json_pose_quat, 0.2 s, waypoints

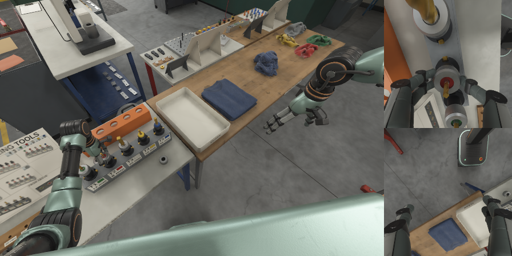R 395 -396 420, 0 0 -100, 0 100 0, 126, tips 0 -75 146, 12 74 147, -12 74 147. L 512 353 163, 0 1 -100, -96 -28 0, 40, tips 0 29 144, 12 -29 146, -12 -29 146. Base. Camera 125 -11 875, 56 -9 -82, -16 -99 0
{"right": {"position": [0.395, -0.396, 0.420], "rotation": [0.001, 0.000, -1.000, -0.001], "gripper": 0.126, "thumb": [0.000, -0.075, 0.146], "index": [0.012, 0.074, 0.147], "middle": [-0.012, 0.074, 0.147]}, "left": {"position": [0.512, 0.353, 0.163], "rotation": [0.003, -0.802, 0.598, 0.000], "gripper": 0.040, "thumb": [0.000, 0.029, 0.144], "index": [0.012, -0.029, 0.146], "middle": [-0.012, -0.029, 0.146]}, "base": [0.000, 0.000, 0.000]}

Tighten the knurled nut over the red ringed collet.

{"right": {"position": [0.394, -0.396, 0.420]}, "left": {"position": [0.511, 0.354, 0.163], "rotation": [0.003, -0.636, 0.771, 0.000], "gripper": 0.026, "thumb": [0.000, 0.000, 0.133], "index": [0.012, -0.005, 0.139], "middle": [-0.012, -0.004, 0.138]}}
